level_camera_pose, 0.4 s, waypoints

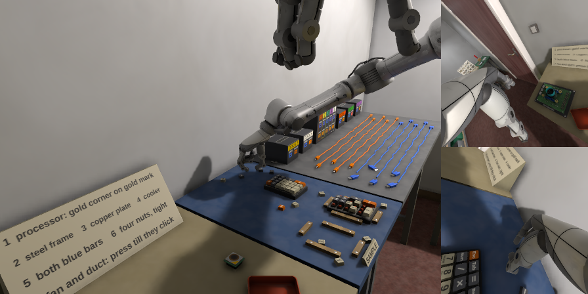R 95 493 1030, 1 100 -1, -99 0 -16, 10, tips 17 32 122, 18 71 124, 7 46 80, -11 43 71. L 114 21 292, 0 100 0, 95 0 32, 104, tips 9 10 133, 25 -112 135, 6 -113 135, -11 -113 131. Base. Camera 542, -2 36 93, 100 4 0
R524623507501600499401500484010t500500500i500500500m500500500r500500500 L529505323500600500595500532104t500500500i500500500m500500500r500500500 B500500500

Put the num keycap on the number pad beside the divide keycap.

R514624516500600499405499468011t499500500r500500499 L528505323500600500595500532104
